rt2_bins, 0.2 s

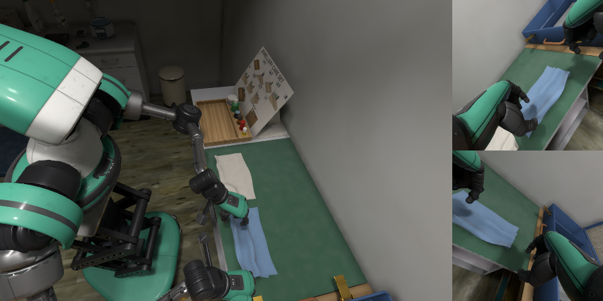R 516 -256 92, 1 -1 -100, 99 15 0, 24, tips 15 20 124, 15 74 125, 7 43 74, -10 41 66, -21 39 60. L 505 -65 97, 0 0 -100, -99 14 0, 24, tips 15 -20 124, 15 -74 126, 7 -43 74, -10 -41 66, -21 -39 60. Base. Camera 451 -404 863, 2 65 -76, 100 3 5

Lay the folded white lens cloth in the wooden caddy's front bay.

0 128 128 128 128 128 128 192 128 128 128 128 128 128 128 128 128 128 128 128 128 128 128 128 128 128 128 128 128 193 128 128 128 128 128 128 128 128 128 128 128 128 128 128 128 128 130 128
